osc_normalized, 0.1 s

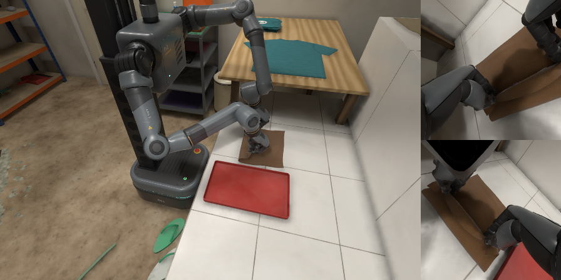R 516 -139 42, -29 0 -96, 90 33 -27, 0, tips 17 38 124, 24 51 125, 6 49 124, -14 43 56. L 508 18 41, -29 10 -95, -94 -20 26, 0, tips 16 -41 123, 24 -52 125, 6 -40 121, -14 -43 56. Base. Camera 539 -857 770, -21 69 -69, 96 27 -2

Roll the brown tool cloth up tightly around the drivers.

[0.007, 0.000, -0.002, 0.000, 0.000, 0.000, 1.00, 0.000, 0.000, 0.000, 0.000, 0.000, 0.000, 0.000, 0.000, 0.000, 0.000, 0.000, 0.000, 0.006, 0.001, -0.002, 0.000, -0.005, 0.000, 1.00, 0.000, 0.000, 0.000, 0.000, 0.000, 0.000, 0.000, 0.000, 0.000, 0.000, 0.000, 0.000, 0.000, 0.000, 0.000]
